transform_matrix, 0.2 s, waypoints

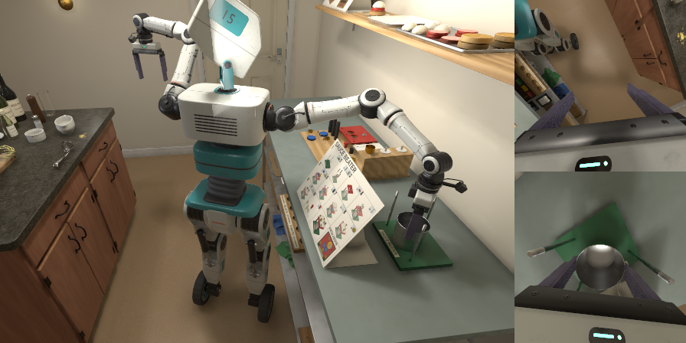R -127 -734 96, 0 0 -100, -95 30 0, 103. L 329 501 384, 0 0 -100, 0 100 0, 128. Base. Camera -989 -422 835, 79 23 -56, 27 -96 -1
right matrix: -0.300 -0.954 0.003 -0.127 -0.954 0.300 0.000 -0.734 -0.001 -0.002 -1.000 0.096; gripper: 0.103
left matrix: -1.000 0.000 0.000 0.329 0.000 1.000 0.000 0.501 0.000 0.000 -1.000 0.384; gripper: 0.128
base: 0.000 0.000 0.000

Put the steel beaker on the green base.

right matrix: -0.299 -0.954 0.004 -0.127 -0.954 0.299 -0.002 -0.734 0.001 -0.004 -1.000 0.096; gripper: 0.118
left matrix: -1.000 -0.001 0.000 0.329 -0.001 1.000 0.000 0.501 0.000 0.000 -1.000 0.384
